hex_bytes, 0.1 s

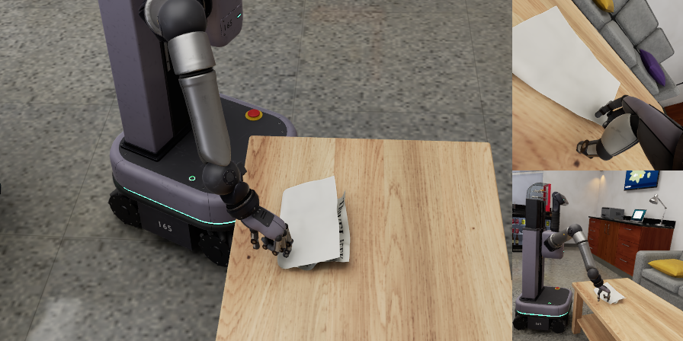R -29 1246 1155, -5 100 2, 93 5 -36, 31, tips 12 10 105, 13 71 105, 5 36 62, -8 34 56. Camera 1699, -3 67 74, 100 5 0

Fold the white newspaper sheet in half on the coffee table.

80E7CE79F73F8027EE972800800800800800800800800800800800800
